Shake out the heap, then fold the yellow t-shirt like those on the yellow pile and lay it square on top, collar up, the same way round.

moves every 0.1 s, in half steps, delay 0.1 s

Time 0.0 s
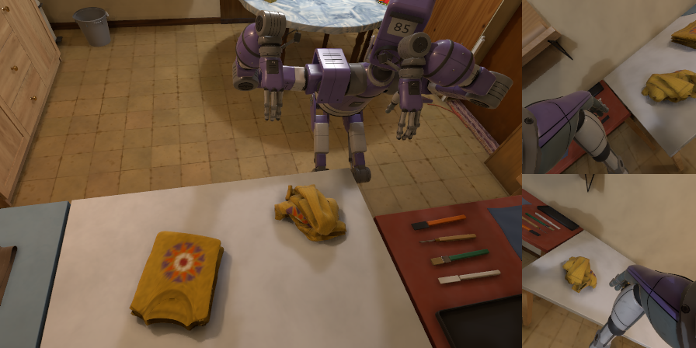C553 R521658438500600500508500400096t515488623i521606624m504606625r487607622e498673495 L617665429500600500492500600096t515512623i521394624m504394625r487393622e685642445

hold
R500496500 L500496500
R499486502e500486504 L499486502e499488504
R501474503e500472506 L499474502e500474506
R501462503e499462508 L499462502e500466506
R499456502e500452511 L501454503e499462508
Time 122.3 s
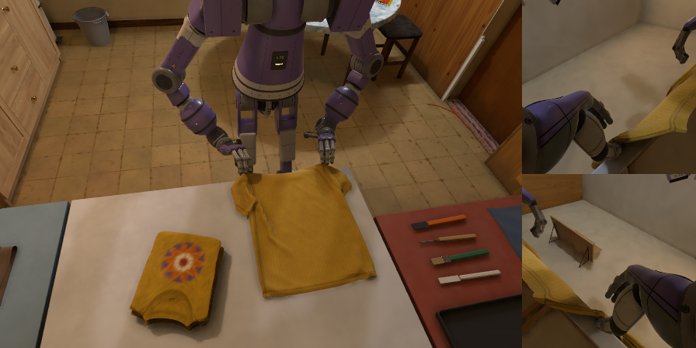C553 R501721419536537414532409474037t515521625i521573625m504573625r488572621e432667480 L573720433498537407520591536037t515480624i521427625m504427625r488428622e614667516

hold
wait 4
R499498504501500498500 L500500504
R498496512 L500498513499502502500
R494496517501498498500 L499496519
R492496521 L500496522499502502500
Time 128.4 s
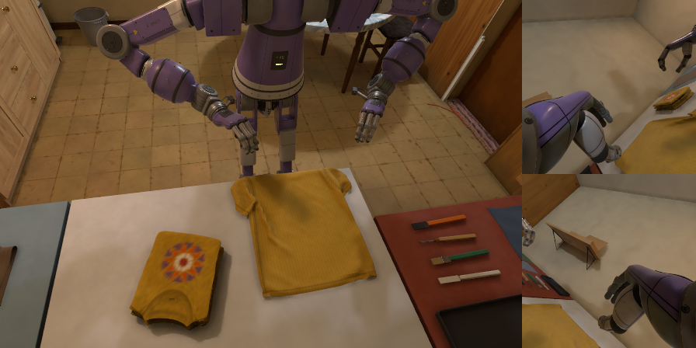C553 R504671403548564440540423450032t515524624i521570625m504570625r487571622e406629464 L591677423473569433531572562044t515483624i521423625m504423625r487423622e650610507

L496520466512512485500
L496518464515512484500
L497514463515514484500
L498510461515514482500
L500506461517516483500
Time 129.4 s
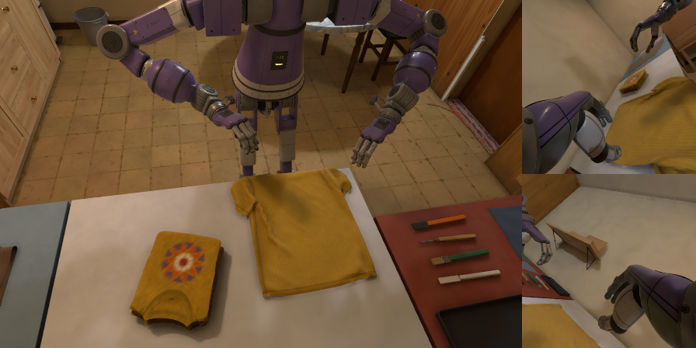C553 R504671403548564440540423450032t515524624i521570625m504570625r487571622e406629464 L590682405483591463568538563044t515483624i521423625m504423625r487423622e648626501

L508468490518524485500e490528469
R500500500 L508462495518526485500e490524464
L508458501518526487500e490522464
L508460507515524489500e490520464
L511458511515524489500e492516465
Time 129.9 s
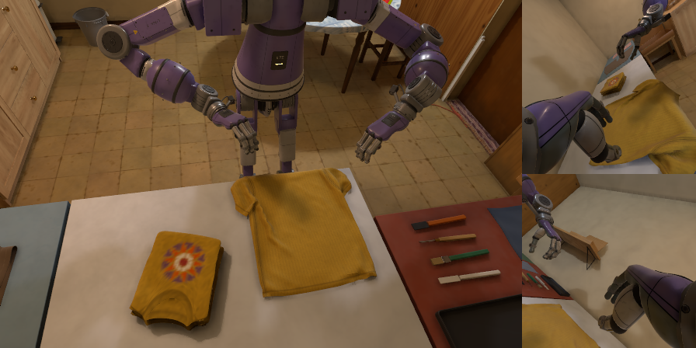C553 R504671403548564440540423450032t515524624i521570625m504570625r487571622e406629464 L593672404489598482585519550044t515483624i521423625m504423625r487423622e645633492

L514454514515524489500e491514462
L513456516512524490500e490512464
L513460518510524491500e491508467
L513464518509522493500e492506471
L513468518509518493500e491504473
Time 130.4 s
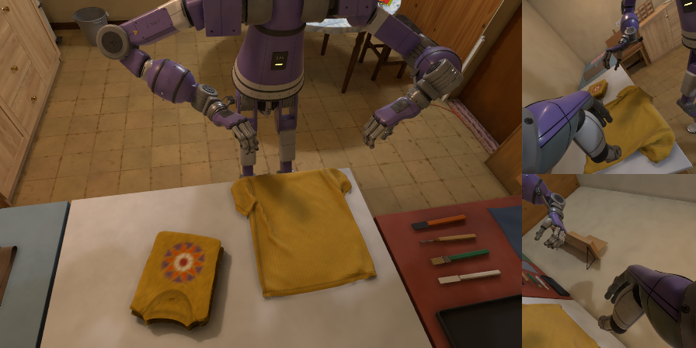C553 R504671403548564440540423450032t515524624i521570625m504570625r487571622e406629464 L597659409496600495596505529044t515483624i521423625m504423625r487423622e642637481

L511472515507514494500e494502476
L510478512506512496500e494502481
L507486509505510498500e495502485
L505488504501506496500e497498490
hold
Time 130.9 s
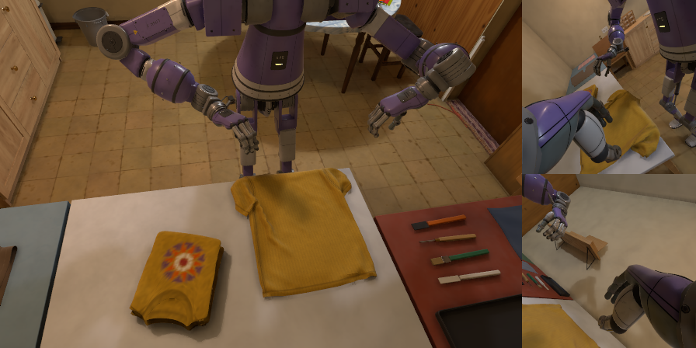C553 R504671403548564440540423450032t515524624i521570625m504570625r487571622e406629464 L599654412499600500598501519044t515483624i521423625m504423625r487423622e641637478

hold
hold
R499500497
R497500490500504500500
R493500478500508500500
R488500463498514499500
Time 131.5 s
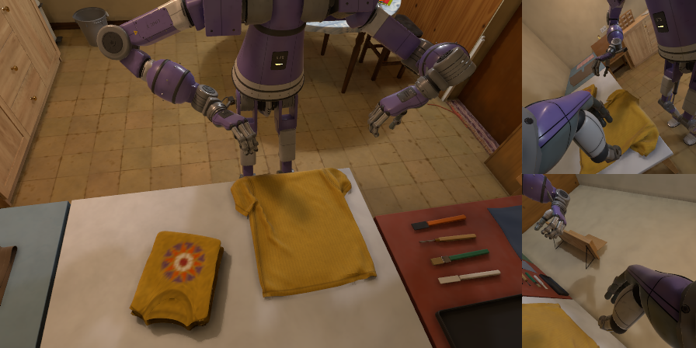C553 R504671401547564439539423449032t515524624i521570625m504570625r487571622e406630464 L599654413500600500598500519044t515483624i521423625m504423625r487423622e641637477

R483500449498520499500 L502500501
R479500437500524500500
R474500426502528501500e515526482 L500500500
R470500420502532501500e519530477
R468502415506536502500e524534475
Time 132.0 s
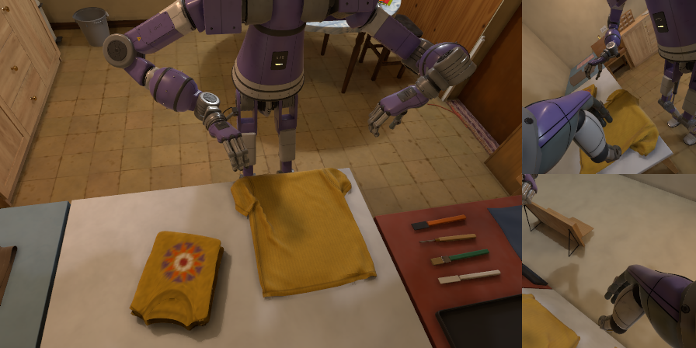C553 R497671384533564431527423442032t515524624i521570625m504570625r487571622e409636462 L599654413500600500598500519044t515483624i521423625m504423625r487423622e641637477

R468504415510536502500
R470506414515536501500
R477510419522534500500
R487510427526528499500
R500510432532524501500e549532448
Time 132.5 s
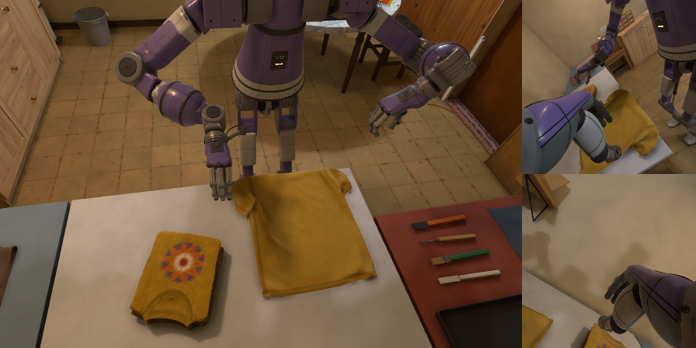C553 R489674362510574434506433426032t515524624i521570625m504570625r487571622e417645453 L599654413500600500598500519044t515483624i521423625m504423625r487423622e641637477

R515510442535516503500e557530445
R535508451539504504500e562522438
R555502463542492507500e566514433
R576492475541478509500e573506431
R595480486539464510500e577498431
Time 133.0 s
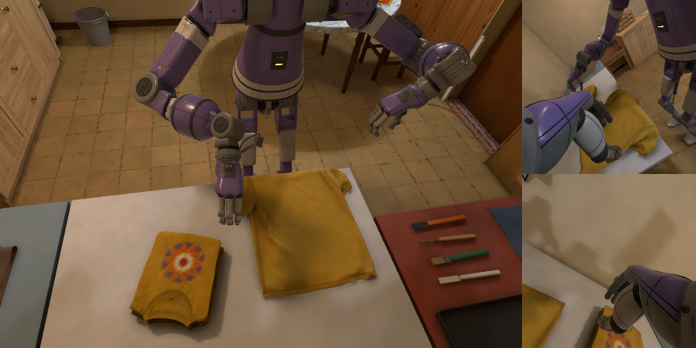C553 R498677349503593464505464407032t515524624i521570625m504570625r487571622e433652437 L599654413500600500598500519044t515483624i521423625m504423625r487423622e641637477

R605470499534452511500e578490433
R608462508531442509500e578484440
R605450516522436508500e575478447
R600444523513436505500e569474453
R592444528507438503500e562474459
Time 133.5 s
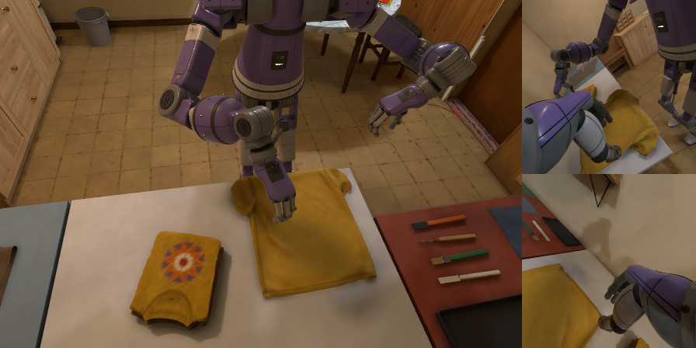C553 R526667351504600493554492416032t515524624i521570625m504570625r487571622e454649419 L599654413500600500598500519044t515483624i521423625m504423625r487423622e641637477

R583442529504440501500e558472466
R572444529503444499500e553472473
R562450530499450497500e544474478
R551456528497456497500e537478482
R540462524497466497500e530482488
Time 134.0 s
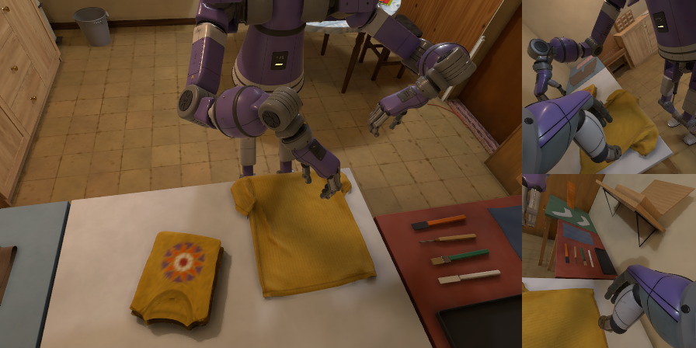C553 R547652360506600497589494455032t515524624i521570625m504570625r487571622e470641410 L599654413500600500598500519044t515483624i521423625m504423625r487423622e641637477

R530472518500476496500
R519482511499484497500
R507494505
hold
hold
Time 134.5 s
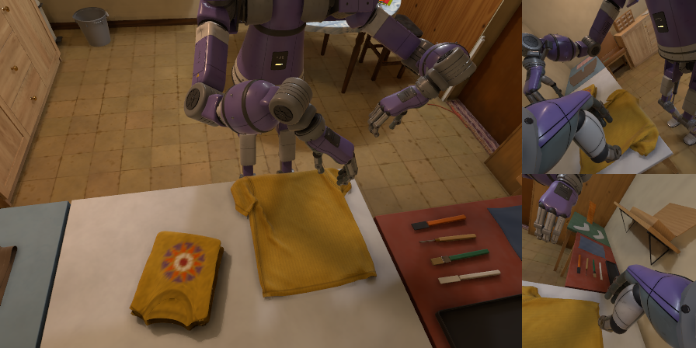C553 R553646363508600497595491470032t515524624i521570625m504570625r487571622e475638408 L599654413500600500598500519044t515483624i521423625m504423625r487423622e641637477

hold
R500508500 L500506500502500501500
R500522500502500501500e500520496 L500518500e503514497
R500536500504500501500e500538487 L500530500502500501500e506528496
R500546500e498556482 L500542500502500501500e510540495
R501542498501500498500e498558482 L500544500502500501500e512542496
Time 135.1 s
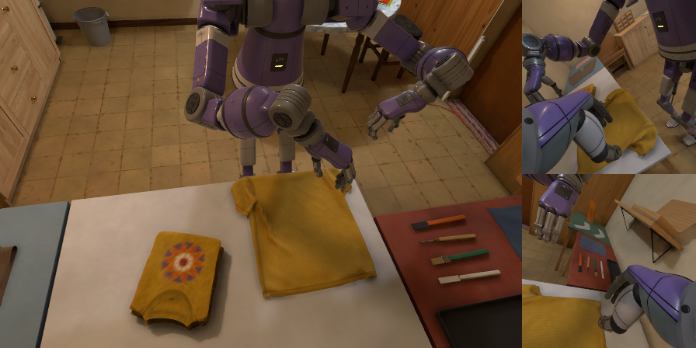C553 R553652363507600499595493470032t515524624i521570625m504570625r487571622e475642407 L599658413500600501598500519044t515483624i521423625m504423625r487423622e641640477

R500550500e497562486 L500550500e511544500
R500546500e499558487 L500546500e508544501
R500542500e500554487 L500542500e509544499
R500536500e501550485 L502538501e509540499
R500536500e500548487 L500538500e507540498
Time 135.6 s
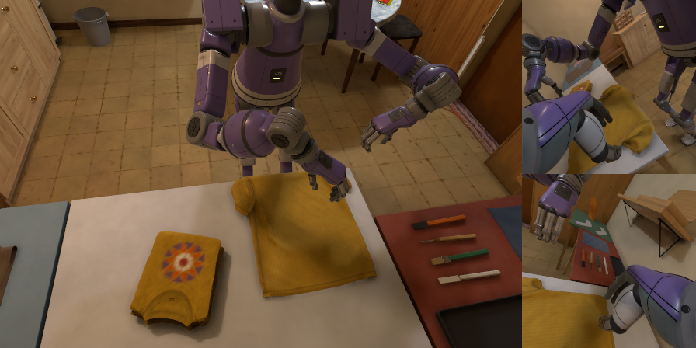C553 R553665363508600500595492470032t515524624i521570625m504570625r487571622e474659403 L599671413500600502598500519044t515483624i521423625m504423625r487423622e644652476

R500536500e500546487 L500536500498500499500e507540498
R500536500e500546489 L500538500e506540500
R500534500e502544490 L500536500e505538498
R500536500498500499500e501544492 L500538500e505540498
R500536500e501544492 L500538500e504538500
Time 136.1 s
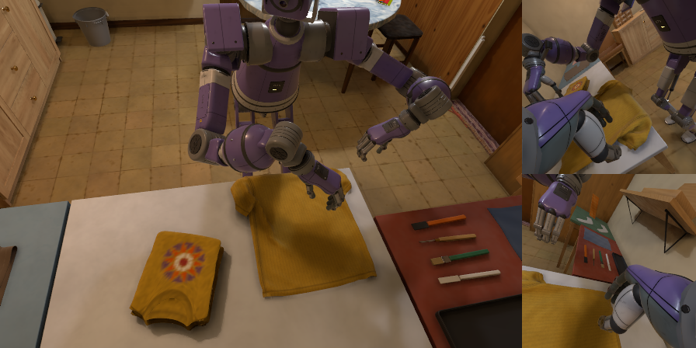C553 R553675363508600499595492470032t515524624i521570625m504570625r487571622e474671400 L599682413500600501598500519044t515483624i521423625m504423625r487423622e646663476

R500536500e501542492 L500536500e504536500
R499538502e500542494 L500538500e504538501
R499538502e500540494 L500538500e504538501
R500536500e500538494 L500538500498500499500e504534501
R500538500e500540494 L500540500e504536501
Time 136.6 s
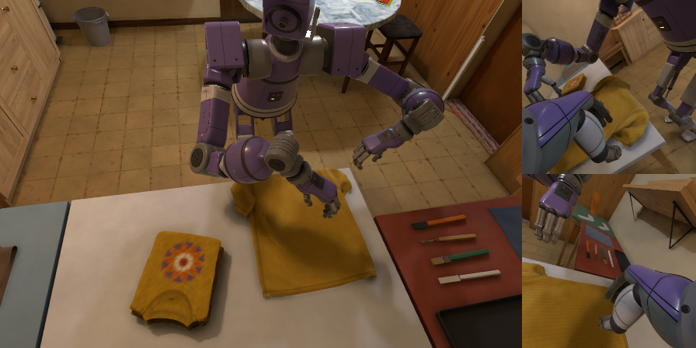C553 R553686363509600498595491470032t515524624i521570625m504570625r487571622e474686398 L599693413500600501598500519044t515483624i521423625m504423625r487423622e647675476

R500534500497500501500e500538494 L500536500e504534501
R500532500e498536493 L500532500e504532500
R500522500e499528491 L501522498e505526498
R500510500e500514494 L501510498
hold
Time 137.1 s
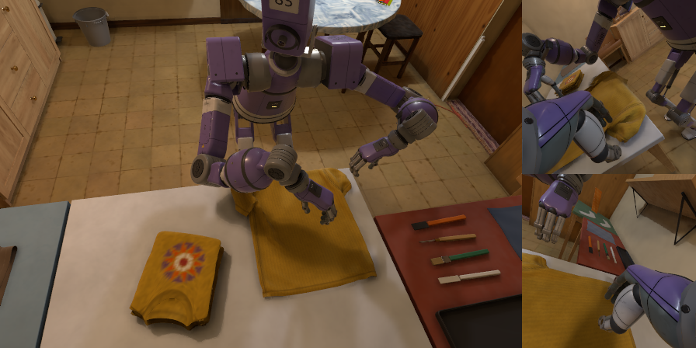C553 R553694363508600497595492470032t515524624i521570625m504570625r487571622e474693397 L599701413500600500598500519044t515483624i521423625m504423625r487423622e648682476

R500500500
hold
hold
hold
B500500506
B502500521
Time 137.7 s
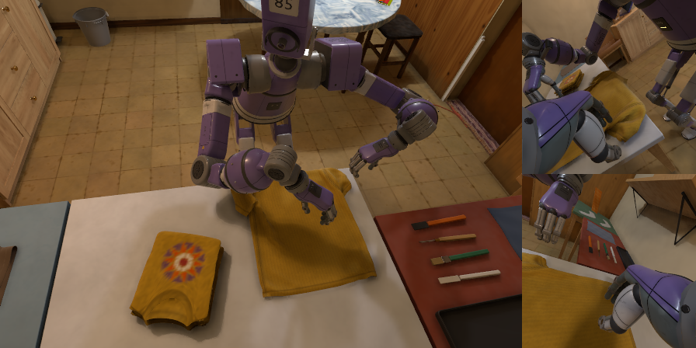C553 R553694363508600497595492470032t515524624i521570625m504570625r487571622e474693396 L599701413500600501598500519044t515483624i521423625m504423625r487423622e648683475

R500502500 B503500539
B504500552
B505500556
B504500552
B503500539
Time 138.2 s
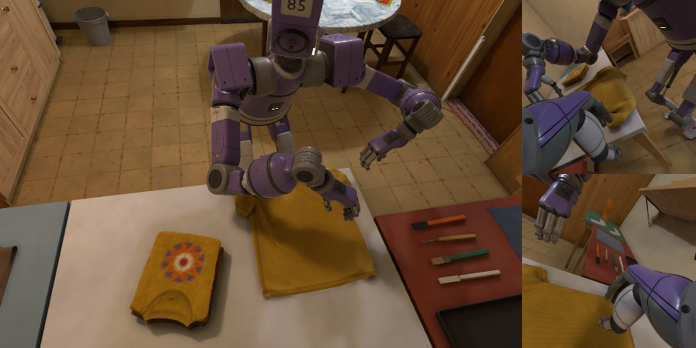C553 R572694367508600499598492485032t515524624i521570625m504570625r487571622e489693388 L611701423500600501594500533044t515483624i521423625m504423625r487423622e649683492

B502500521
L500500500498500499500
hold
hold
hold
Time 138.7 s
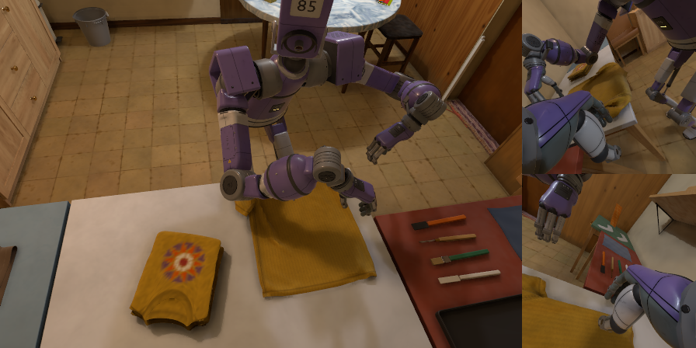C553 R581694370508600499599492492032t515524624i521570625m504570625r487571622e497693385 L616701429500600500592500540044t515483624i521423625m504423625r487423622e649683501

hold
R504504489499498502500 L491500495500502500500
R511508476499496504500 L481500489500504500500
R514510469497496503500 L476502485500506500500
R515512467497494503500 L476504485500506500500
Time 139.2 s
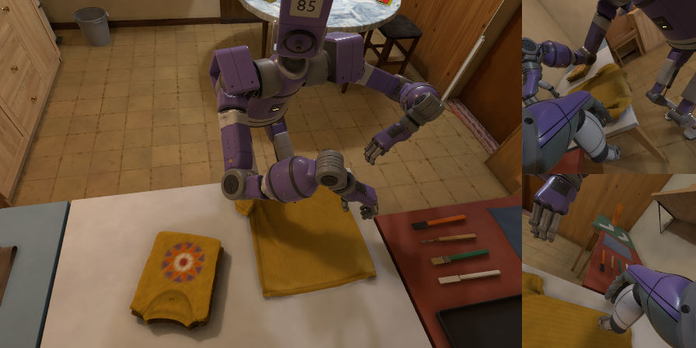C553 R583695367507600499600493494032t515524624i521570625m504570625r487571622e499692385 L613701427500600500592500538044t515483624i521423625m504423625r487423622e649684499

R517514466496494505500 L474504484500506500500
R518516464496494505500 L471506485500506500500
R519520462494494504500 L470508484500506500500
R521522461494492504500 L470510484500508500500
R521524461496492505500 L469512486499508502500
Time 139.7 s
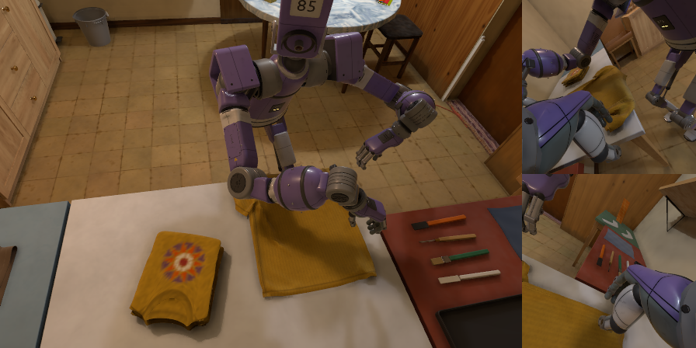C553 R587700357502600495600498500032t515524624i521570625m504570625r487571622e503688383 L606703423501600500595500532044t515483624i521423625m504423625r487423622e648688491

R520524463496494505500 L470512489499508502500
R520524465494494504500 L472512489500508500500
R519526467495494502500 L473514492500508500500
R518528470497494503500 L474516495500508500500
R517530472497494503500 L474516495500508500500
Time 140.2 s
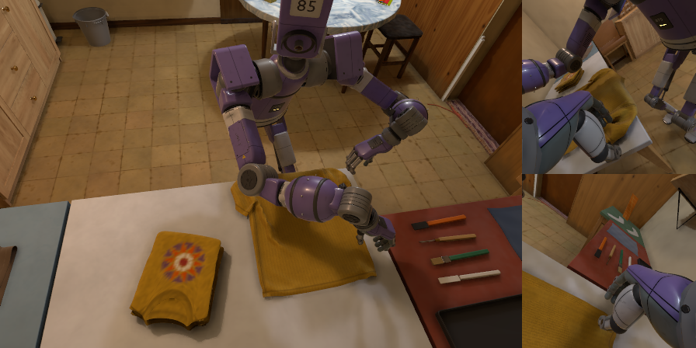C553 R592707347498600492600502507032t515524624i521570625m504570625r487571622e511684383 L598707420500600500597500525044t515483624i521423625m504423625r487423622e645692483

R516528474497494501500 L479518494500506500500
R515528478499494502500 L482520496499506502500
R514526480499494502500 L484520498499506502500
R512522485497496501500 L485518499500504500500
R505512491 L492510499
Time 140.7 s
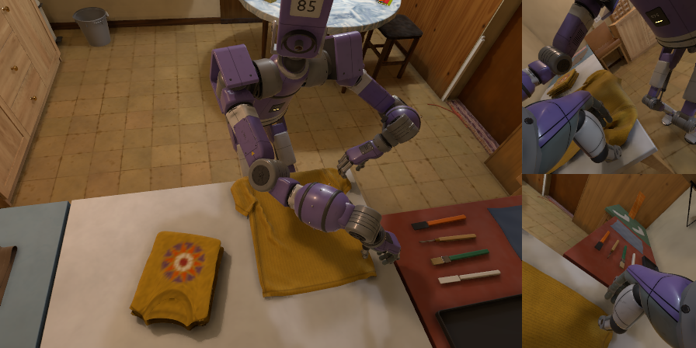C553 R597714341497600491599504513032t515524624i521570625m504570625r487571622e518679384 L592712419500600500598500519044t515483624i521423625m504423625r487423622e642696480

R501502496
hold
hold
R500506500 L500506500
R500510500 L500512500
R500512500 L500516500
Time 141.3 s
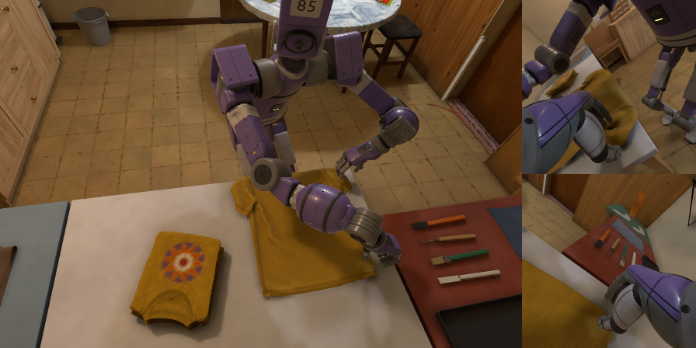C553 R597715340497599490599505513032t515524624i521570625m504570625r487571622e520678384 L592713419500600500598500519044t515483624i521423625m504423625r487423622e642697480

R500512500 L500518500
R500514500 L500520500
R498516499 L500522500
R498516499 L500520500
R500516500 L500518500
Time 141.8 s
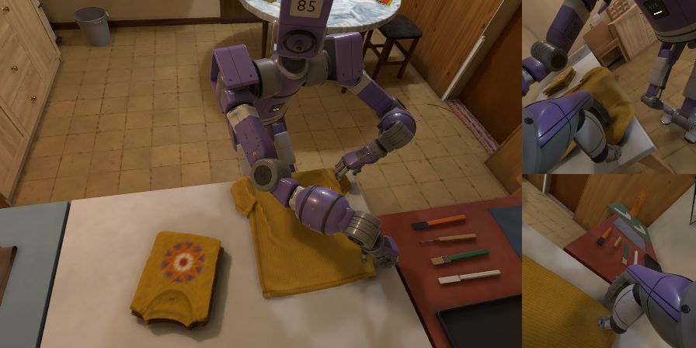C553 R597719340497599490599505513032t515524624i521570625m504570625r487571622e520680385 L592718419500600500598500519044t515483624i521423625m504423625r487423622e641698482

R500512500 L500516500
R500510500 L500514500
L498508499
hold
L500500500
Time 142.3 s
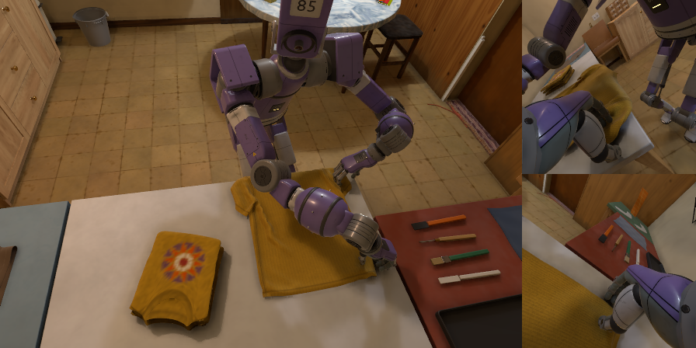C553 R597722340496599491599505513032t515524624i521570625m504570625r487571622e520681385 L592722419500600500598500519044t515483624i521423625m504423625r487423622e640699484

hold
R500500500
R500502500 L500502500
R500504500 L500504500
R500504500 L500504500
R500504500 L500504500
R500504500 L500504500
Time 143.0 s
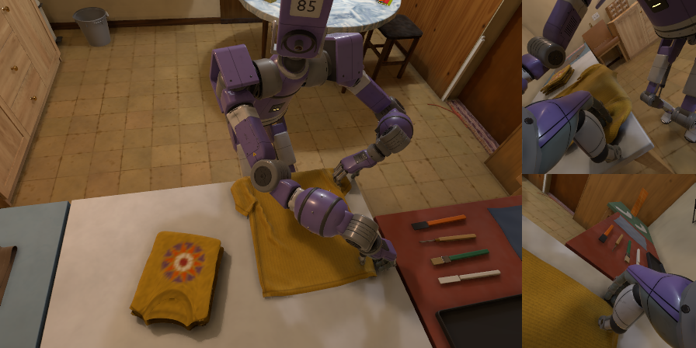C553 R597723340497599490599505513032t515524624i521570625m504570625r487571622e520681386 L592723419500600500598500519044t515483624i521423625m504423625r487423622e640700484

R500506500 L500504500
L500504500
L500504500
L500504500m500499500
R498506499
Ri501501501
Li500499501
Ri501502501
hold
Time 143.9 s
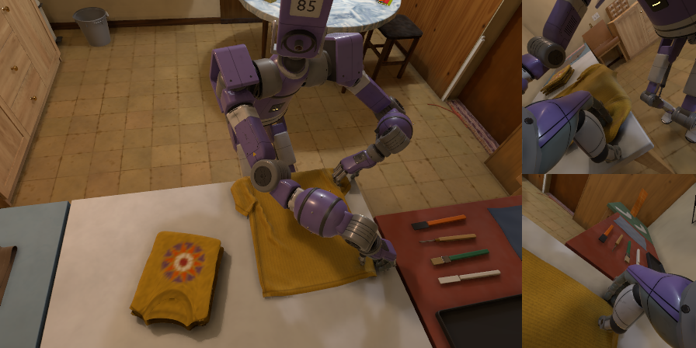C553 R597723340497599490599504513031t515524624i521569625m504570625r487571622e520682386 L591723419500600500598500519044t515483624i521424625m504424625r487423622e640700484

Lm500499501
Ri500502500 Li499498500
Rt500505500i500495500m500496500r500495500 Lt500495500i500505500m500504500r500505500
Lm500505500
Rm500496500r500495500 Li500505500m500505500r500505500
R498506499t500504500i500493499m500496500r500495500 Lt500496500i500506500m500505500r500505500
Rt500504500m500496500r500495500 Li500506500m500505500r500505500
Ri500494500m500496500r500495500 Lt500497500i500506500m500505500r500505500
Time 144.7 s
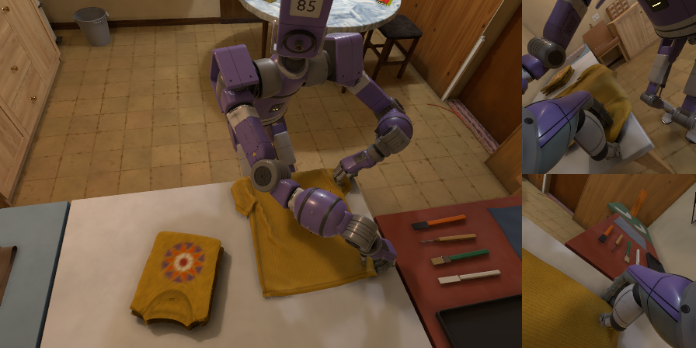C553 R597723340497600490599504513022t515529624i521566626m504565625r487565622e520682386 L591723419499600500598501519034t515478624i521428626m504429625r487428622e640700484

Rt500504500i500496500m500496500r500494500 Lt500497500i500506499m500505500r500505500
Rt500504500i500496500m500496500r500495500 Lt500496500i500506499m500505500r500505500
R498506499t500504500i500494500m500496500r500494500 Li500506500m500505500r500506500
Rt500504500m500496500r500494500 Lt500496500m500504500r500506500
Rt500505500i500494500m500495500r500494500 Lt500496500i500504500m500504500r500506500
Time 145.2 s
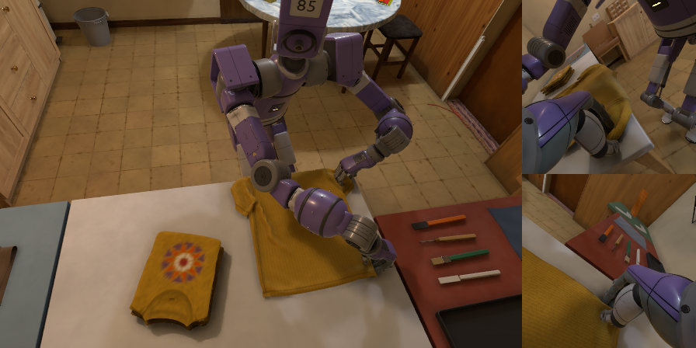C553 R597723340497599490599504513010t515534624i521559626m504559625r487557622e520681386 L591723419499600500598501519022t515473624i521437625m504436625r487436622e640700484

Rt500505500i500493499m500495500r500494500 Lt500496500i500506500m500504500r500506500
Rt500505500i500493499m500495500r500494500 Lt500496500m500504500r500506500
Rt500505500i500494499m500495500 Lt500496500i500505500m500504500r500506500
R498506499t500507500i500494499m500495500 Lt499496500i500506499m500504500r500506500
Rt500506499m500494499 Lt499495500i500506500m500504500r500506499
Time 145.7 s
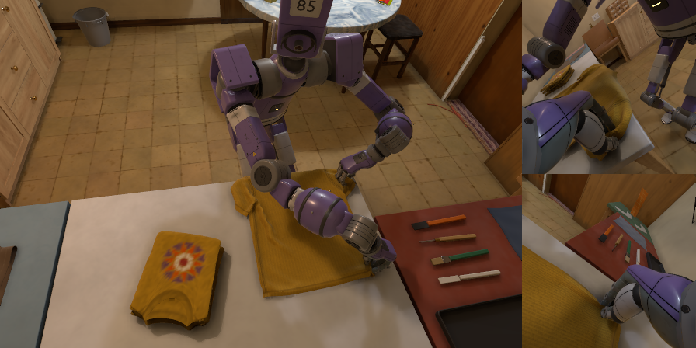C553 R597723340497599490599504513000t515538625i522553626m504553626r487548622e520681386 L591723419500600500598500519010t516468624i521443626m504442625r487445622e640700484

Rt500508497i499495498m500497498 Lt500495500i500505500m500504500r500506499
Rt502521492i498487495m500493496 Lt500495500i500505499m500504500
Rt503532486i497481492m501490495 Lt500494500i500506498m500505500r500503500
Rt504536482i497479490m501489494 Lt500493499m500505500
Rt504536483 Lt500492499m500505500
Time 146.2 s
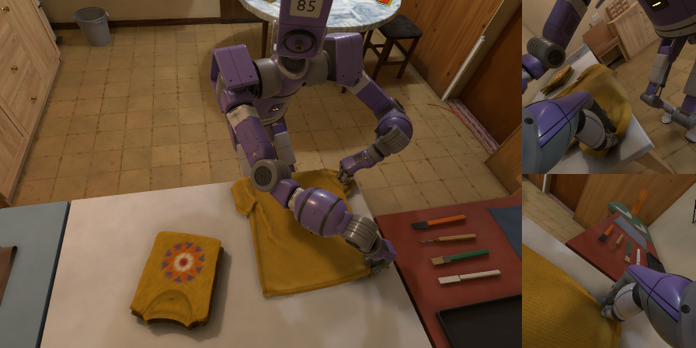C553 R597723340497599490599504513000t515539625i522552626m503551626r487547622e520681386 L591723419500600500598500519001t515464625i521449625m504448625r487452621e640700484

Lt501491497i499503499m500501499
Rm502490495 Lt502479492i499510496m501504497
Lt504468486i498517493m501508496
Lt504465483i498519491m501510495
hold
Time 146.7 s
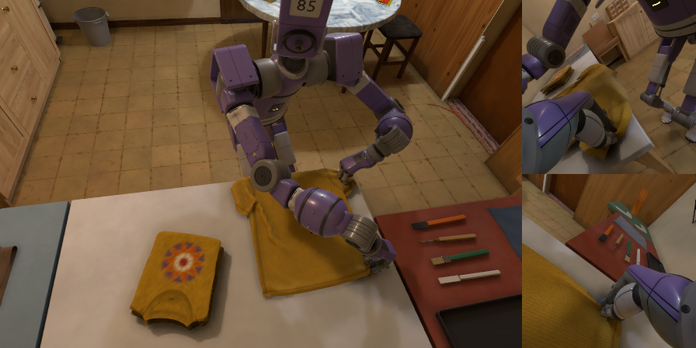C553 R597723340497599490599505513000t515539625i522552626m504551626r487547622e520681386 L591723419500600500598500519000t515462625i521449626m504450625r487453622e640700484

hold
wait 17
R498498499501500498500 L501496498
R494490500501500496500 L501486498
R492484499502498494500 L496476499
R492482499502498494500 L494470500500502500500
